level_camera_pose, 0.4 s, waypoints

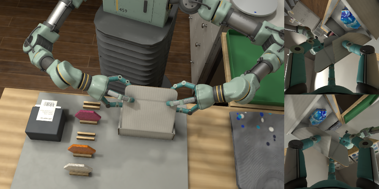R -5 877 521, 89 45 -6, 45 -84 32, 68, tips 0 -41 146, 37 21 147, -37 22 147. L 166 877 509, -89 45 6, 40 83 -38, 69, tips 0 41 146, 37 -21 146, -38 -22 147. Camera 1854, 5 85 52, 100 -6 0
R499719380589545494545416532068t500500500i500500500m500500500 L542719377411545506540583462069t500500500i500500500m500500500

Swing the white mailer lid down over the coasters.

R498729388588546494540431560069t500499501 L543729385412547506532569435069t500502501m502501500
